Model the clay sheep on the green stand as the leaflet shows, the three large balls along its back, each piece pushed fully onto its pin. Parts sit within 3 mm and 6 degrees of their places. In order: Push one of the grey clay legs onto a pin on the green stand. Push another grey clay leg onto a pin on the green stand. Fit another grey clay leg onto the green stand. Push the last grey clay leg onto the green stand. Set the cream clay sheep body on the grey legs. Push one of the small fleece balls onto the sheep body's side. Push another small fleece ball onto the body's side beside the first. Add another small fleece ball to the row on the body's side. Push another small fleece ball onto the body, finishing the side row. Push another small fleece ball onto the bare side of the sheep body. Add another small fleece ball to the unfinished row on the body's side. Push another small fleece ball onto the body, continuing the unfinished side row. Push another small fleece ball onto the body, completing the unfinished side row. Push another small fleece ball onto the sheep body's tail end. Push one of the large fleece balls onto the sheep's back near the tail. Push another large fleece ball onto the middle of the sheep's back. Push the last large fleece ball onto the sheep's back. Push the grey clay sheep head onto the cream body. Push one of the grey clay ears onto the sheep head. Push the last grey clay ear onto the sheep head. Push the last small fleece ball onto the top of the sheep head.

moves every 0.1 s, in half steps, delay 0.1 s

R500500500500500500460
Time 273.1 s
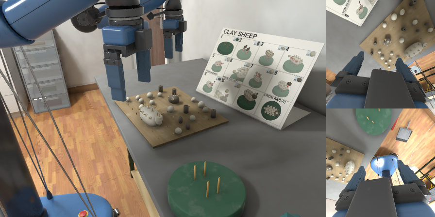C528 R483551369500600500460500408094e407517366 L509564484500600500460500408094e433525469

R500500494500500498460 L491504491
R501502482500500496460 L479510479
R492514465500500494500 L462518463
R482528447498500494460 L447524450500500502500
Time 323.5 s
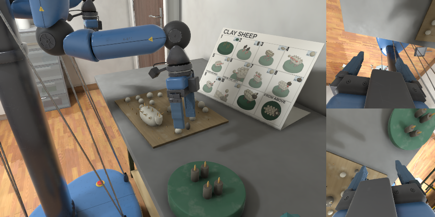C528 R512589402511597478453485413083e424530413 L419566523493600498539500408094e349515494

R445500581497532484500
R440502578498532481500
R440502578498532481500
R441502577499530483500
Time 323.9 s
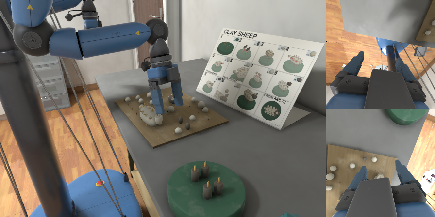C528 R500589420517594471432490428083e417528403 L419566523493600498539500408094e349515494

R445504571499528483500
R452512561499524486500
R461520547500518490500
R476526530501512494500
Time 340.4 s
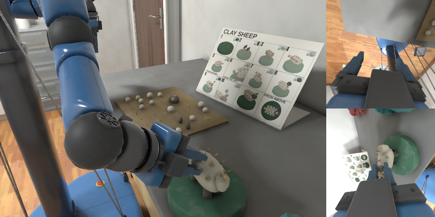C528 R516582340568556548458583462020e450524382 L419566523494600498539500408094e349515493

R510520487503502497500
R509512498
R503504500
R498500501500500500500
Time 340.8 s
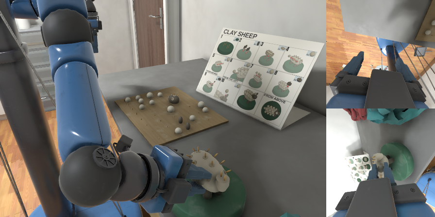C528 R518585337569554548460584464020e452522377 L419566523493600498539500408094e349515494

hold
R500500500
R503504503500502500500
R506506508
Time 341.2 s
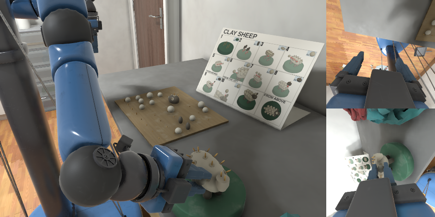C528 R518585337569554548460584465020e452522378 L419566523493600498539500408094e349515494

R509506511
R510506510
R508508509
R506508508
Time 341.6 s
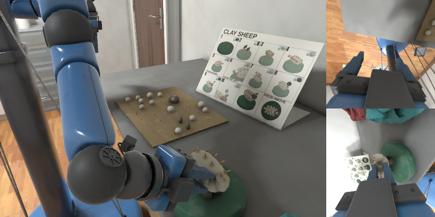C528 R519587339570554548459584465020e452523379 L419566523493600498539500408094e349515494

R506506508
R505504506
R503502503
hold
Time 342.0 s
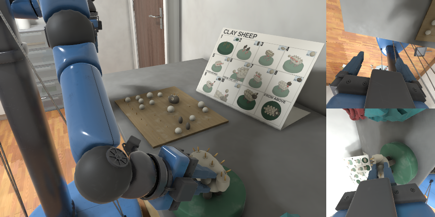C528 R520588340570553548459584465020e452523379 L419566523494600498539500408094e349515494

hold
R501502502500500500510
R501502502500500500507
hold
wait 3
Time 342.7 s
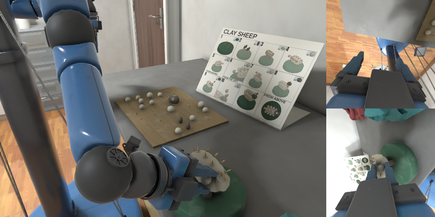C528 R521589340570553548460584465027e453523379 L419567523493600498539500408094e349515494

hold
hold
R491490492500500500504
R483482488498500501500
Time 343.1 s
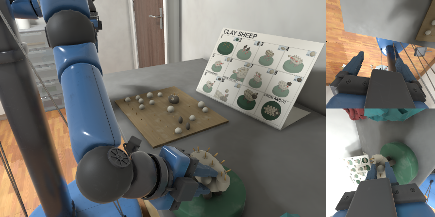C528 R520588340570553548459584465027e452523379 L419566523493600498539500408094e349515494

R481472502497502505500
R485466526496504508500
R491466549495504512500
R499468565494504515500
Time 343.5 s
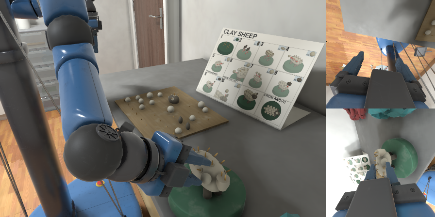C528 R517581344567560544453580463031e448527390 L419566523493600498539501408094e349515494

R508470579493504516500
R514472587493504516500
R519482593492506519500
R525492596491506520500
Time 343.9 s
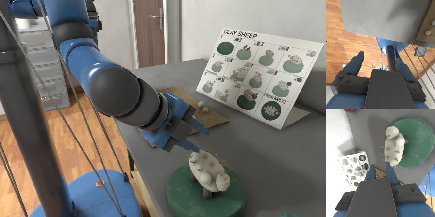C528 R519576363560571537441570461031e442531408 L419566523493600498539500408094e349515494

R526506598491506520500
R525518596492506522500
R525526596491506523500
R525530596489508522500
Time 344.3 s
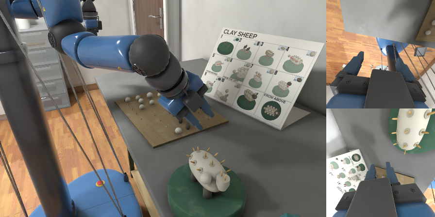C528 R525579384548583529428555459031e435531417 L419566523493600498539500408094e349515494

R521530594491508520500
R518528597491508520500
R518528597489508522500
R516530598491506523500
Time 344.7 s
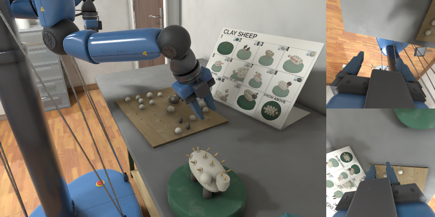C528 R529585406534592518417539460031e432531416 L419566523493600498539500408094e349515494

R518528597492506522500
R516528598491508523500
R516526598489508522500
R515526597491508520500
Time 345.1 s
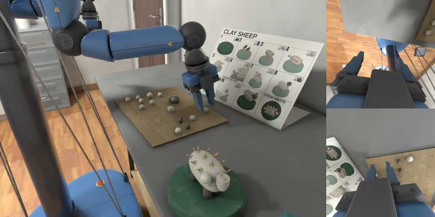C528 R533592427519598509410521463031e442531414 L419566523493600498539500408094e349515494

R512526594492506522500
R513526588491506520500
R511526574493506516500
R509526558496504514500
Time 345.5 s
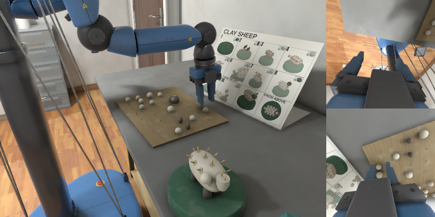C528 R536598446505600501406505466031e458529420 L419566523493600498539500408094e349515494

R506526539498502510500
R504524520498502504500
R501516507
hold
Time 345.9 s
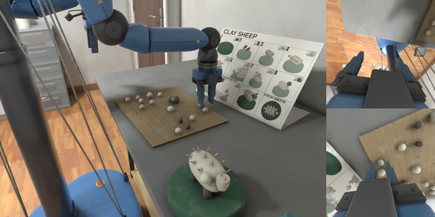C528 R537603452500600499405500468031e464527424 L419567523493600498539500408094e349515494

hold
hold
R500512500
R500524500501500502500
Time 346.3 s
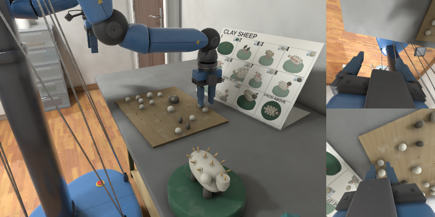C528 R537604452500600499405500468031e464527424 L419566523493600498539500408094e349515494

R500528500
R500524500
R498518501502500499500
R498512501
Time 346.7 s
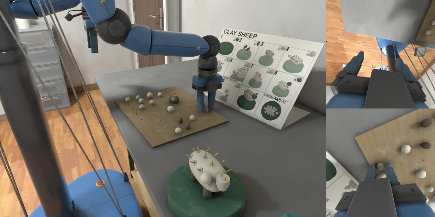C528 R537609452500600500405500468031e466526425 L419566523493600498539500408094e349515494

R500506500
R500502500
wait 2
R500498500500500500469
hold
